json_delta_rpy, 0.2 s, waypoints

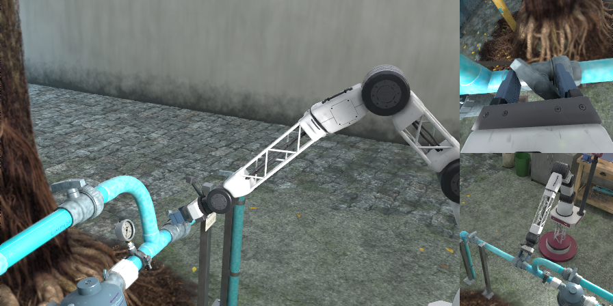R 1043 120 926, 84 7 -53, 4 -100 -8, 64. Camera 339 1530 1742, 33 -88 -34, -93 -37 6

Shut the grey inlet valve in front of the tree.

{"arm": {"position": {"x": 6.9, "y": -7.1, "z": -1.0}, "rotation": {"roll": 5.8, "pitch": 0.9, "yaw": -12.5}, "grip": 0.60}}
